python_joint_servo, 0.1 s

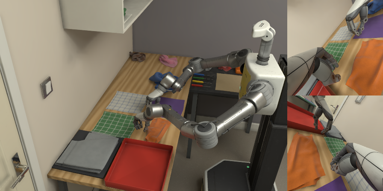R joints 56 39 -66 104 37 -53 46, 681 -21 72, 9 11 -99, 80 59 14, 0, tips 18 47 133, 25 58 136, 7 52 134, -11 56 132. L joints 58 57 -65 100 65 -45 18, 713 198 82, 3 -3 -100, -76 65 -5, 23, tips 15 -31 134, 25 -70 136, 6 -71 136, -12 -71 131. Torso joints 682. Base. Camera 493 1594 1195, 13 -84 -53, -99 -15 0
right.servo_j([0.973, 0.689, -1.153, 1.820, 0.644, -0.924, 0.808])
right.gripper.move(0.000)
right.move_thumb(0.018, 0.047, 0.133)
right.move_index(0.025, 0.058, 0.136)
right.move_middle(0.007, 0.052, 0.134)
right.move_ring(-0.011, 0.056, 0.132)
left.servo_j([1.008, 0.996, -1.133, 1.753, 1.138, -0.777, 0.320])
left.gripper.move(0.023)
left.move_thumb(0.015, -0.031, 0.134)
left.move_index(0.025, -0.070, 0.136)
left.move_middle(0.006, -0.071, 0.136)
left.move_ring(-0.012, -0.071, 0.131)
torso.move(0.682)
base.move(0.000, 0.000, 0.000)

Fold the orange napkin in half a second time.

right.servo_j([0.994, 0.646, -1.151, 1.811, 0.643, -1.062, 0.910])
right.move_index(0.025, 0.056, 0.135)
right.move_middle(0.007, 0.053, 0.134)
left.servo_j([0.971, 0.990, -1.119, 1.792, 0.991, -0.829, 0.521])
left.move_thumb(0.016, -0.031, 0.134)
left.move_middle(0.006, -0.070, 0.135)
